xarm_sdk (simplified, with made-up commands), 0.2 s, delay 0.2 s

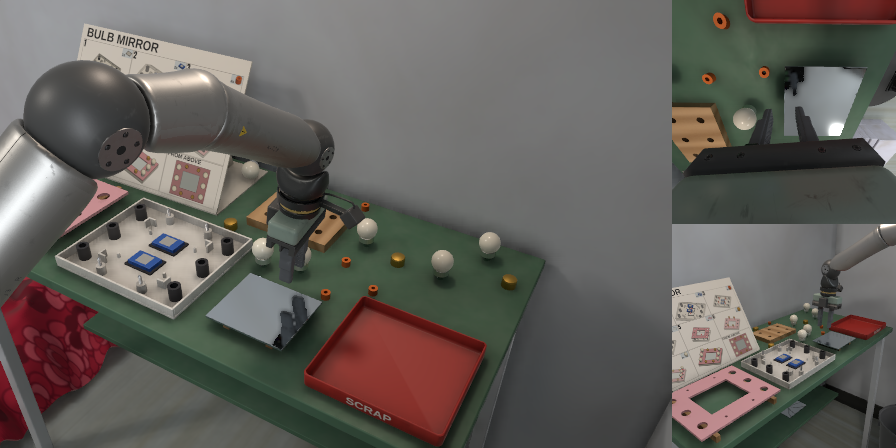R 618 -124 70, 0 11 -99, -100 -10 -1, 32. Base. Camera -29 -535 702, 72 37 -58, 48 -88 3
arm.set_servo_cartesian([617.5, -124.0, 69.7, -179.5, 6.3, -84.5])
arm.set_gripper_position(246)
base.move(0.0, 0.0, 0.0)

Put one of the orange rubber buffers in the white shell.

arm.set_servo_cartesian([648.8, -168.8, 55.0, -179.9, 0.3, -83.2])
